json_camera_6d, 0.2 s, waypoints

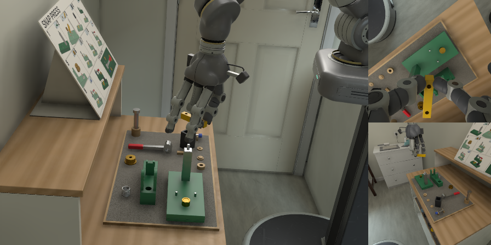R 49 -11 1145, -9 89 44, -63 29 -72, 8, tips 0 -17 175, 30 95 177, 0 14 178, -30 94 176. Camera 1546, 7 -88 -46
{"arm": {"position": [0.049, -0.011, 1.145], "rotation": [0.773, 0.341, -0.534, -0.628, 0.294, -0.721], "gripper": 0.008, "thumb": [0.000, -0.017, 0.175], "index": [0.030, 0.095, 0.177], "middle": [0.000, 0.014, 0.178], "ring": [-0.030, 0.094, 0.176]}}

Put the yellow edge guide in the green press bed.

{"arm": {"position": [0.050, 0.013, 1.151], "rotation": [0.862, 0.288, -0.417, -0.499, 0.344, -0.795], "gripper": 0.000, "thumb": [0.000, -0.007, 0.171], "index": [0.030, 0.094, 0.177], "middle": [0.000, -0.003, 0.171], "ring": [-0.030, 0.094, 0.177]}}
